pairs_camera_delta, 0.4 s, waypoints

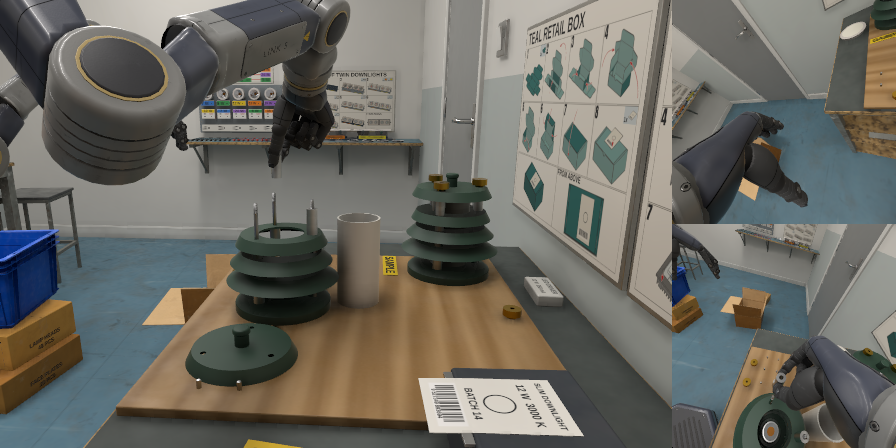R -89 -102 772, -38 86 33, 27 -24 93, 4, tips 15 32 124, 16 57 125, 7 45 63, -10 43 56, -22 42 51. L -383 -166 1073, 0 97 24, -79 15 -60, 96, tips 15 12 123, 21 -106 124, 4 -106 125, -13 -107 122, -28 -104 102. Base. Camera 321, 0 -97 -25

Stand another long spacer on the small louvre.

R: position x=-2 y=+15 z=-11 rotation rx=+0.1 ry=-4.4 rz=-0.6 grip=-4 thumb thumb_x=+1 thumb_y=+11 thumb_z=-3 index index_x=+2 index_y=-11 index_z=-4 middle middle_x=+0 middle_y=+0 middle_z=+0 ring ring_x=+0 ring_y=+0 ring_z=+0 little little_x=+0 little_y=+0 little_z=+0 | L: position x=+0 y=+0 z=+0 rotation rx=+0.0 ry=+0.0 rz=+0.0 | base forward=+0 left=+0 turn_left=+0.0
